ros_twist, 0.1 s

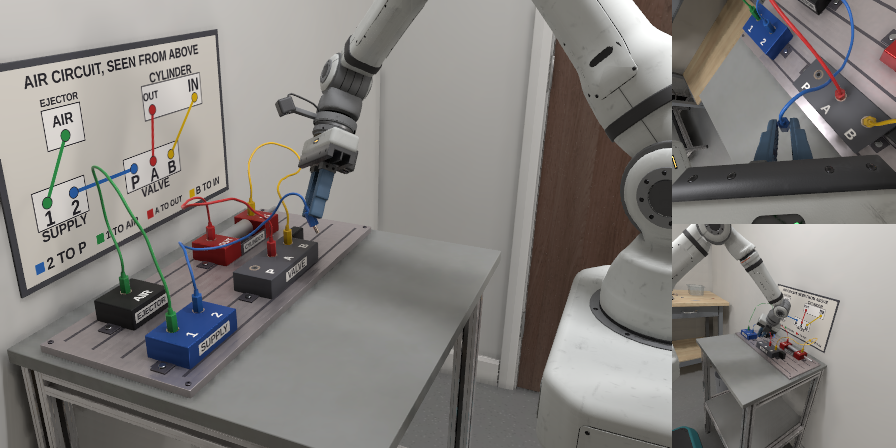R 558 -62 136, -2 60 -80, 75 -52 -41, 14. Base. Camera 110 782 495, 41 -84 -37, -90 -43 -1

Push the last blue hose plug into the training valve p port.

twist: {linear: {x: 0.035, y: 0.053, z: -0.008}, angular: {x: 0.06, y: -0.49, z: -0.51}}
gripper: {position: 0.000}
cmd_vel: {linear: {x: 0.000, y: 0.000}, angular: {z: 0.00}}
